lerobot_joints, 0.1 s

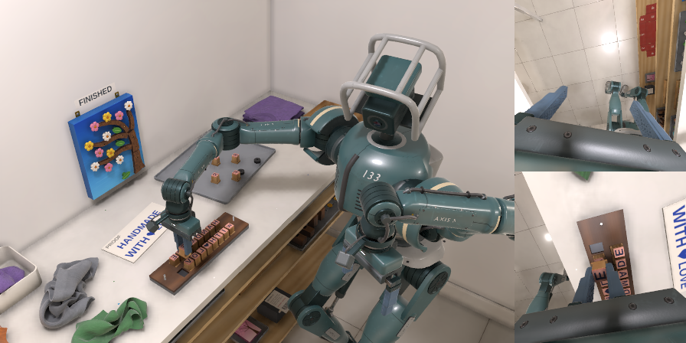R joints 91 32 -91 74 -89 90 18, 560 -189 902, 0 0 -100, 40 -91 0, 21. L joints -9 129 32 98 131 -100 26, 369 348 1164, 0 0 -100, 0 -100 0, 110. Torso joints 335. Base. Camera 866 832 1927, -38 -71 -59, -88 48 -1
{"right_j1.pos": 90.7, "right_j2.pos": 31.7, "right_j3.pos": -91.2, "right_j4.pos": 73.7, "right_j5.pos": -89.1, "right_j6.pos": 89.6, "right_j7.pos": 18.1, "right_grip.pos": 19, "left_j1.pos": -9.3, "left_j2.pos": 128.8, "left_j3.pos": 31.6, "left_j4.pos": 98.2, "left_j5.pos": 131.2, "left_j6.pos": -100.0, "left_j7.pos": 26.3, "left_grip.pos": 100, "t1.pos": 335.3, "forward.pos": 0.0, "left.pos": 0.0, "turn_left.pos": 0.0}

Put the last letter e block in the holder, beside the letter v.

{"right_j1.pos": 89.1, "right_j2.pos": 28.4, "right_j3.pos": -91.5, "right_j4.pos": 69.0, "right_j5.pos": -90.3, "right_j6.pos": 87.5, "right_j7.pos": 15.9, "right_grip.pos": 12, "left_j1.pos": -9.3, "left_j2.pos": 128.8, "left_j3.pos": 31.6, "left_j4.pos": 98.2, "left_j5.pos": 131.3, "left_j6.pos": -100.0, "left_j7.pos": 26.3, "left_grip.pos": 100, "t1.pos": 335.3, "forward.pos": -0.2, "left.pos": 0.0, "turn_left.pos": 0.0}
